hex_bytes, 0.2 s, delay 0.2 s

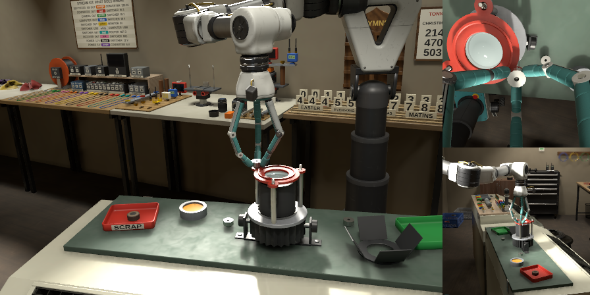R 63 328 869, 0 100 0, -78 0 63, 18, tips 0 -15 199, 14 7 199, -14 8 199. Base. Camera 1364, -2 32 95, 100 5 0

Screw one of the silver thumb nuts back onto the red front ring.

80080080080080054DE3B8007A781988283382778B841827800800800
